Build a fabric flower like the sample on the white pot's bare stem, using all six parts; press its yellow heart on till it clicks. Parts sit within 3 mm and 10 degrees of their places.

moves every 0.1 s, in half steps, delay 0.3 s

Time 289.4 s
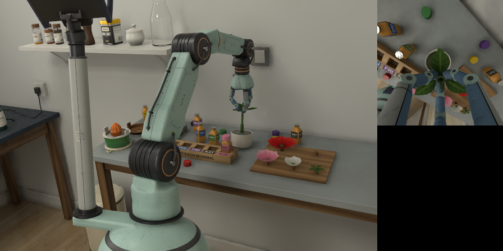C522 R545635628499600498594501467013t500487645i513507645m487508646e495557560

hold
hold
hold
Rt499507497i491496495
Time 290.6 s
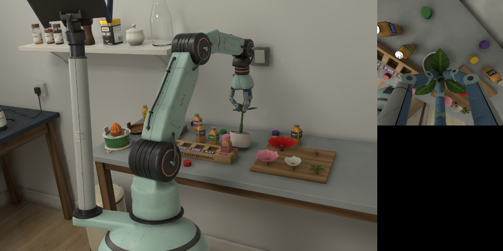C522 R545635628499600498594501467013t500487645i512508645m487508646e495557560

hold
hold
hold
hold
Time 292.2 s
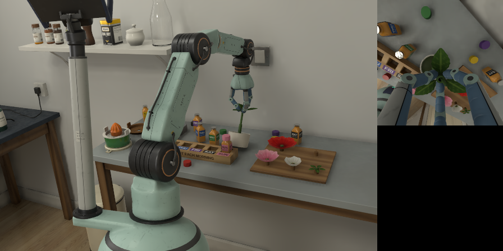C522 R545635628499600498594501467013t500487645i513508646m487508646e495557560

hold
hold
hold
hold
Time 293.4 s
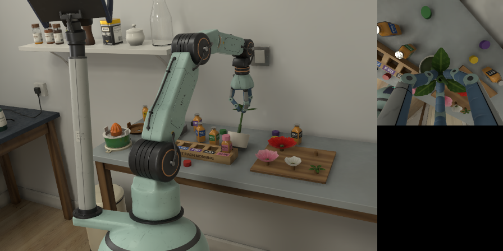C522 R545635628498600498594501467013t500487645i513508646m487508646e495557560

Rt499504498
hold
hold
hold
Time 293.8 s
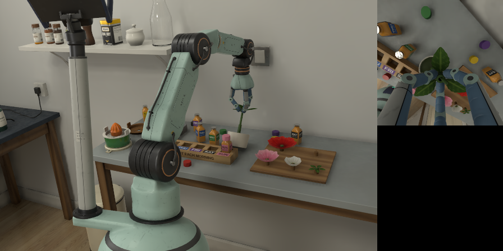C522 R545635628498600498594501467014t500486646i513508646m487508646e495557560

hold
hold
hold
hold
hold
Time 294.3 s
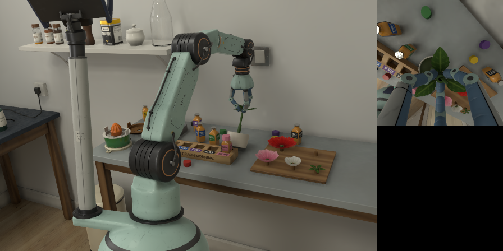C522 R545635628498600498594501467014t500486646i513508646m487508646e495557560

hold
R500498500
R499496498
R497494495
R493494489
R490494485
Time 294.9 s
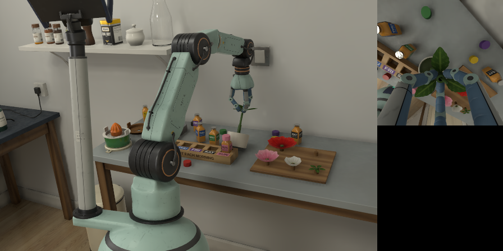C522 R545635628498600498594501467014t500486646i513508646m487508646e495557560

R485494481i492497496m507495496
R482494478
R481498473
R481500472t499505498i492497496m508496496
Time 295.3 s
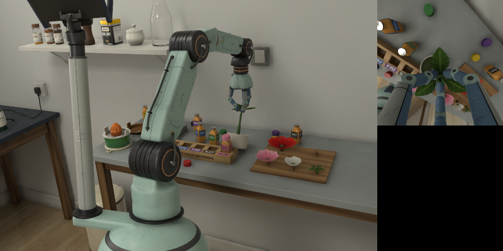C522 R543633625499600499594501467014t500486646i513508646m487508646e494555558

R481502473
R481504473
R483506478
R487506481t499506498i491497496m509496496
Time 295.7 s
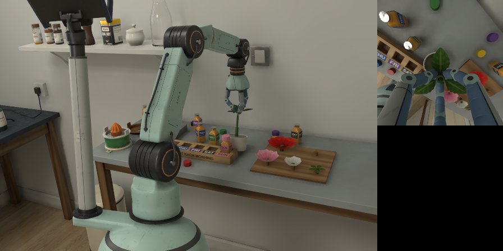C522 R539633620499600499594501467013t500486646i513508646m487507645e490550553

R489506486t499507497i490496495m510495495
R494506492t499507497
R497504497t499505498i492496496m509496496
Rt499505498
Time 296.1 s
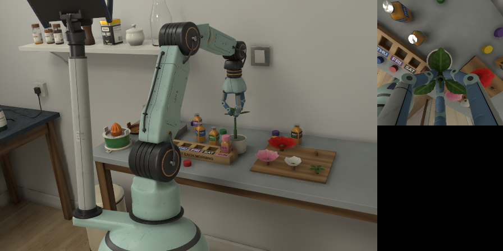C522 R535634615499600499594501467013t500486646i512508646m487508646e487547549

Rt499506497i490495495m511495495
Rt499506497
Rt499505498i493496497m508496496
Rt500501500i498499499m503499499
Rt500499500i501501500m499501500
Rt500497500i503502500m497502500
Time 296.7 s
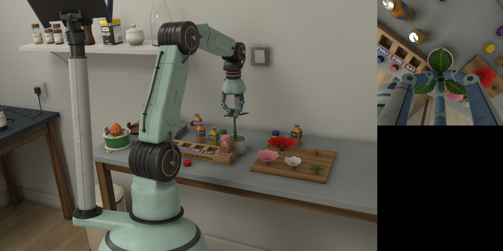C522 R535635614499600498594501467013t500487646i512508646m486508646e486546549

Rt500495500i505503500m496502500
Rt500492500i506503500m495503499
Rt500492500
Ri503501501m498502500
R500496500t500498500m500501500
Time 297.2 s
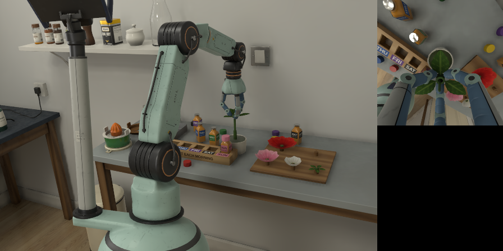C522 R535635614499600498594501467021t500484646i515510646m482510647e486546549

R500484500m501500501
R500470500t500501500
R500462500m501499500
R500458500m501499500
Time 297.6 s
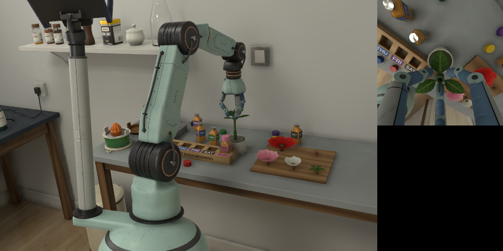C522 R535635615499600499594501467032t500476646i519512646m479512646e486546549

R500454500
R500450500
R500452500
R500458500
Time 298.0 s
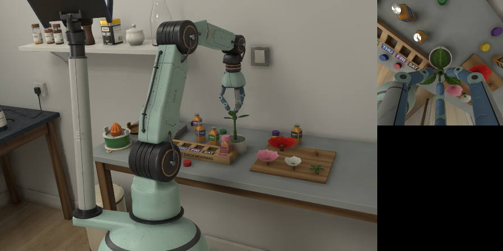C522 R535627615499600499594501467030t500477646i520512647m480512647e485545547

R502474501
hold
R500500500
hold
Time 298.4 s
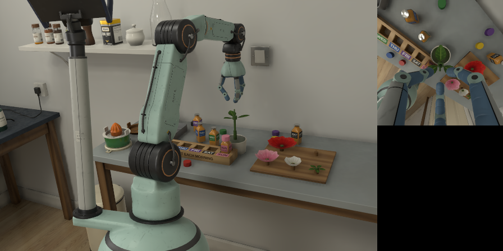C522 R535617614499600499594501467030t500477646i520512647m480511647e484544546

R498504499
R500528494
R500554487501500498500
R499564489
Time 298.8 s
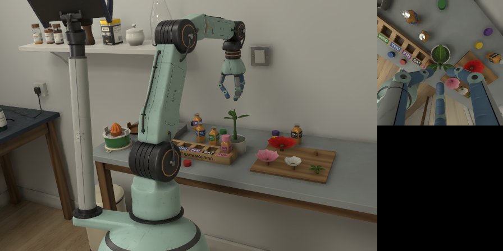C522 R535616614499600499594501467030t500477646i520512647m480511647e484544546

R497560495502500499500
R499552498
R499542498502498499500
R500532500
